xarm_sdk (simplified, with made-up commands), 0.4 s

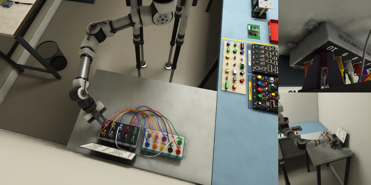R 773 -281 57, 42 43 -80, -71 70 1, 11. Base. Camera 967 -36 952, -39 -7 -92, -6 100 -5
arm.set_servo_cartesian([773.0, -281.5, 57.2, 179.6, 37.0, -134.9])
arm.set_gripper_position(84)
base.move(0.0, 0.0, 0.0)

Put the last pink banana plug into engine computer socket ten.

arm.set_servo_cartesian([773.1, -281.4, 59.2, 179.6, 36.9, -134.9])
arm.set_gripper_position(200)
base.move(-0.1, 0.0, 0.0)
